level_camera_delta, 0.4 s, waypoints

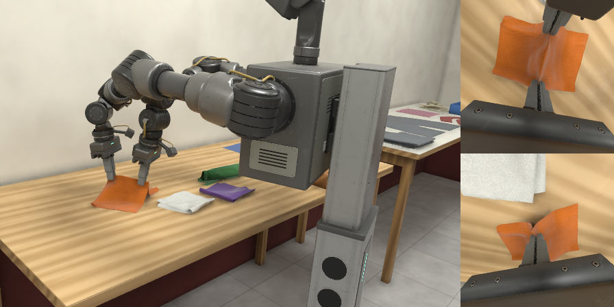R -249 481 1266, -18 98 4, -24 0 -97, 2. L -352 479 1290, 18 98 -4, -23 0 -97, 3. Base. Camera 1346, 2 28 96, 100 -7 0

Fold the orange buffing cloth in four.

R500460500500500500498 L501460500500500500498 B500500500
